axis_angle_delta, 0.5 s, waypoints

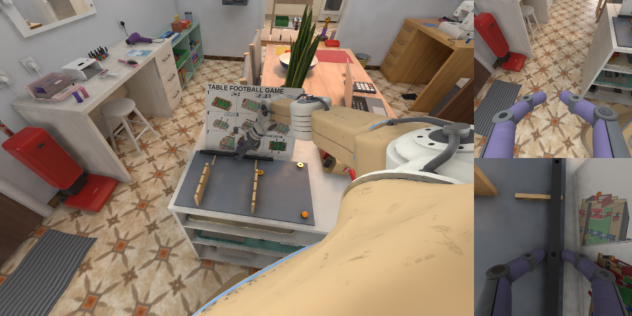R 525 -425 28, 37 34 -86, 66 -75 -1, 23, tips 0 -20 146, 0 19 147. L 406 382 216, 63 -44 -64, -57 -82 0, 17, tips 0 17 146, 0 -17 146. Base. Head -40 48. Camera 79 -51 654, 51 -43 -74, -64 -77 0

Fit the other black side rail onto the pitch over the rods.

right position: 0.1 0.0 0.0; rotation: -0.67 -0.41 -0.62 0.2; gripper: 1.2; thumb: 0.0 0.4 0.1; index: 0.0 -0.6 0.0
left position: 0.0 0.0 0.0; gripper: 1.7; thumb: 0.0 0.0 0.0; index: 0.0 0.0 0.0
base: 0.0 0.0 0.0
